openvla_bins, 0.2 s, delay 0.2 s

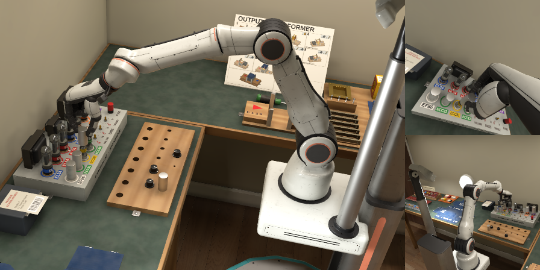R -376 -17 1659, -12 80 58, -93 -29 22, 11, tips 21 43 177, 22 87 178, 9 64 89, -15 61 80, -31 59 72. Base. Camera 1152, 9 -81 -58

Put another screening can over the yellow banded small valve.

127 137 135 126 128 128 0 128 128 128 128 128 128 128 128 128 128 128 128 128 128 128 128 128 128
